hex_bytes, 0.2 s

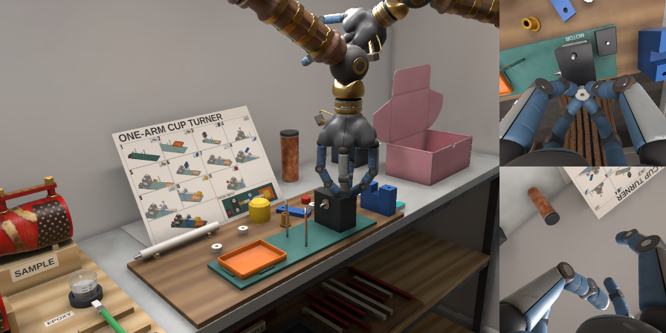R 195 126 1224, -66 58 47, -47 -82 34, 18, tips 0 34 122, 71 16 184, 0 72 179, -77 0 179. L 204 391 967, -1 100 0, 33 0 95, 18, tips 0 20 176, 20 -4 177, -3 -18 176, -17 -2 177. Base. Camera 515, -2 32 95, 100 5 0

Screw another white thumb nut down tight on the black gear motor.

800800800800800800E8C8008008008008008008008008008008008008007FF8068037FE8D5FC4800800800800800800800800800800800800800800800
